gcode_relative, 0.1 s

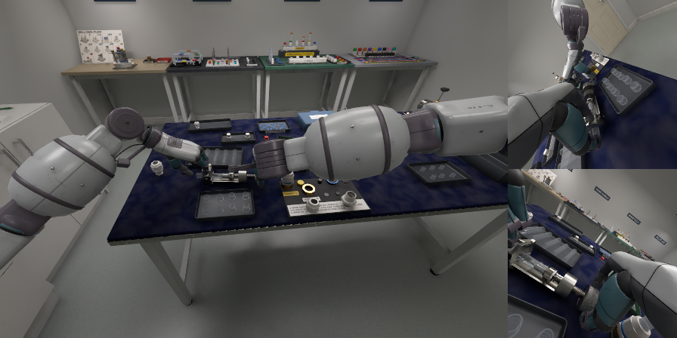R 783 -39 37, 23 -1 -97, 97 -2 23, 39, tips 23 15 153, 21 93 155, 9 55 79. L 771 183 60, 27 -12 -95, -1 99 -13, 17, tips 21 -32 153, 22 -85 155, 9 -55 93. Base. Head -1 40. Camera 251 -2 507, 76 -2 -64, -2 -100 0

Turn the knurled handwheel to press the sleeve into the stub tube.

T1 G91 G1 X-0.3 Y0.5 Z-0.2 A0.2 B-0.7 C-0.1 S22.8
T2 G91 G1 X0.0 Y0.0 Z0.0 A0.0 B0.0 C0.0 S19.1
T2 M100 (index) -0.3 0.0 -0.9
